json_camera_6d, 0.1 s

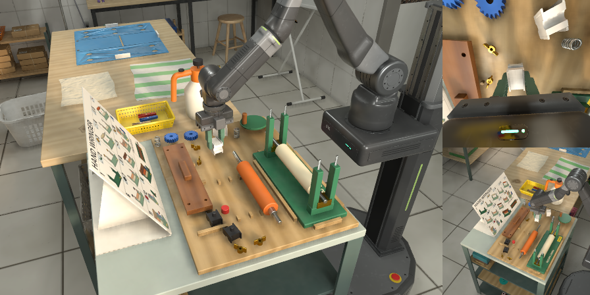R -19 -14 1219, 2 82 58, 89 -28 37, 31. Base. Camera 741, -2 -82 -57
{"arm": {"position": [-0.019, -0.014, 1.219], "rotation": [-0.462, -0.502, 0.731, 0.886, -0.281, 0.368], "gripper": 0.031}, "base": [0.000, 0.000, 0.000]}

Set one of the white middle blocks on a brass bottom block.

{"arm": {"position": [-0.022, -0.013, 1.219], "rotation": [-0.343, -0.534, 0.773, 0.939, -0.214, 0.268], "gripper": 0.000}, "base": [0.000, 0.000, 0.000]}
